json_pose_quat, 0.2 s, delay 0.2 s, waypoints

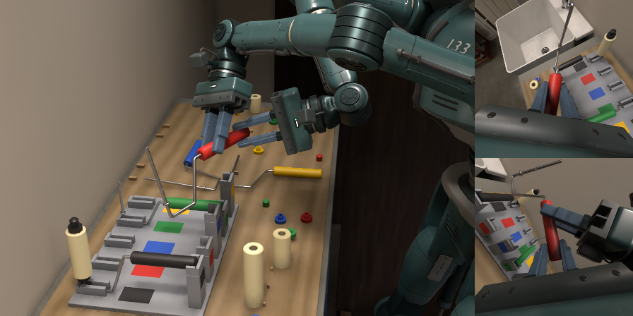R 502 41 284, 94 -16 -30, 26 -24 94, 23. L 559 81 282, 25 60 -76, 61 -71 -36, 23. Base. Camera 589 1097 807, -6 -88 -48, -100 8 -2
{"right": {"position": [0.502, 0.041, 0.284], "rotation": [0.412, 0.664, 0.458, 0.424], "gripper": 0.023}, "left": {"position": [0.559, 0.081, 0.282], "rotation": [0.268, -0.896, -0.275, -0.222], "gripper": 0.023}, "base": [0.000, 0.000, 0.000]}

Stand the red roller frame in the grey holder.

{"right": {"position": [0.502, 0.040, 0.284], "rotation": [0.413, 0.664, 0.457, 0.425], "gripper": 0.048}, "left": {"position": [0.559, 0.081, 0.283], "gripper": 0.000}}
